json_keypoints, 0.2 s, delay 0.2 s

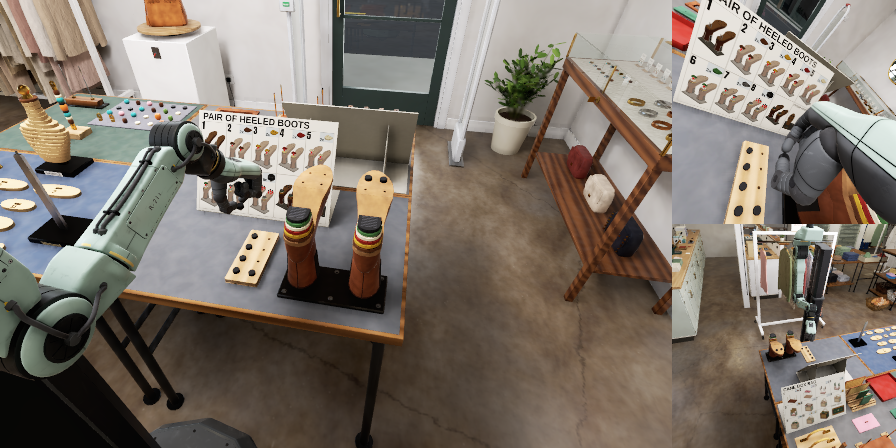R 41 520 180, 0 1 -100, 19 98 1, 4, tips 22 38 129, 24 69 131, 8 53 76, -13 52 68. Base. Camera 500 -42 714, -27 71 -65, 93 36 1
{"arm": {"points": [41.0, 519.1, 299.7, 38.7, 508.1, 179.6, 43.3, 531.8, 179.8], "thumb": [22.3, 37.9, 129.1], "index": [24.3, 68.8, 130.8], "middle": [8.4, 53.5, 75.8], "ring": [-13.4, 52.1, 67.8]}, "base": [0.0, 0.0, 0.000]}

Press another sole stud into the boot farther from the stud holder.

{"arm": {"points": [67.1, 532.7, 355.8, 65.0, 523.2, 235.8, 68.8, 542.8, 235.8], "thumb": [23.2, 46.9, 124.9], "index": [26.5, 60.9, 126.7], "middle": [8.4, 53.5, 75.7], "ring": [-13.3, 52.2, 67.8]}, "base": [-0.1, 0.0, 0.000]}
